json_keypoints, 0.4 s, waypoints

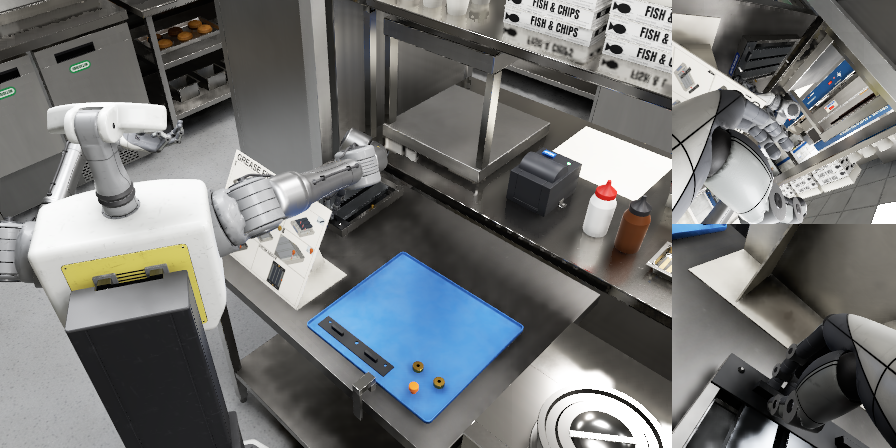R 563 -483 920, 0 8 -100, -52 85 7, 2, tips 17 41 134, 27 59 135, 7 60 135, -11 47 60. L 701 -57 1255, -7 -78 63, 2 63 78, 50, tips 13 -17 134, 26 -84 135, 7 -84 135, -11 -44 71. Base. Camera -872 -223 2113, 75 -14 -65, -22 -97 -5
{"right": {"points": [562.6, -492.7, 1039.7, 568.8, -492.2, 919.4, 557.3, -473.3, 920.9], "thumb": [17.0, 41.2, 133.9], "index": [26.6, 59.4, 135.4], "middle": [7.0, 59.8, 135.3], "ring": [-11.4, 46.8, 60.3]}, "left": {"points": [709.3, 36.1, 1179.8, 701.2, -35.1, 1282.2, 700.1, -79.1, 1227.4], "thumb": [13.2, -17.4, 133.9], "index": [25.8, -83.8, 135.4], "middle": [7.0, -84.0, 134.9], "ring": [-10.6, -43.7, 70.9]}, "base": [0.0, 0.0, 0.000]}

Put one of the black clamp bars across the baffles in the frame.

{"right": {"points": [562.2, -493.5, 1040.1, 569.1, -494.0, 919.7, 556.4, -473.2, 921.3], "thumb": [17.0, 40.2, 133.9], "index": [26.6, 60.7, 135.6], "middle": [6.9, 61.1, 135.5]}, "left": {"points": [709.5, 36.0, 1179.7, 701.4, -35.3, 1282.1, 700.3, -79.2, 1227.3], "thumb": [12.7, -17.7, 133.6], "index": [25.8, -84.6, 135.4], "middle": [6.9, -84.8, 134.8], "ring": [-10.6, -43.9, 70.6]}, "base": [0.1, 0.0, 0.000]}
